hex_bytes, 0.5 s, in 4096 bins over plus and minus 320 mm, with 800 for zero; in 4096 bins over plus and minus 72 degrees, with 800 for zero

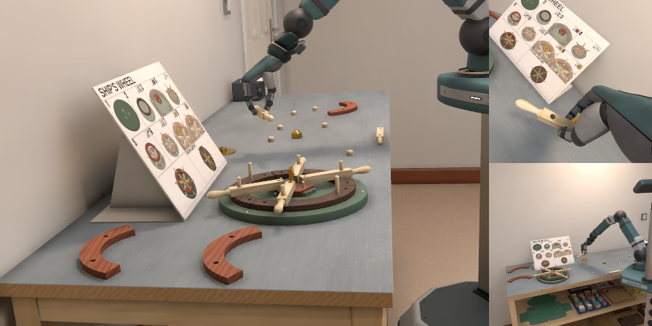R 17 294 1655, 1 100 -9, -100 0 -4, 6, tips 15 31 124, 16 59 125, 7 45 63. Base. Camera 417, -2 25 97, 100 7 0

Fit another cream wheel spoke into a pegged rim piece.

AD87728498288016D4FFF800800800800800800800800800800800800
